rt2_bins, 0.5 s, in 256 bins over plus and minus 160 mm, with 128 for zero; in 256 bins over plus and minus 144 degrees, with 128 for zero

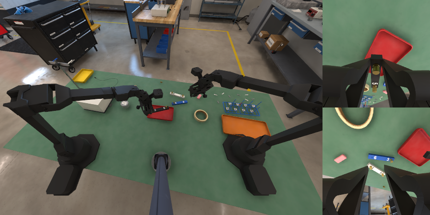R 368 -202 996, 26 23 -94, -45 89 9, 30. L 286 58 941, 8 -33 -94, 97 26 -1, 19. Head 0 55. Camera -88 0 1508, 57 0 -82, 0 -100 0

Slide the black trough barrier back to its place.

0 127 129 128 113 124 173 140 206 80 126 128 128 160 200 128 128
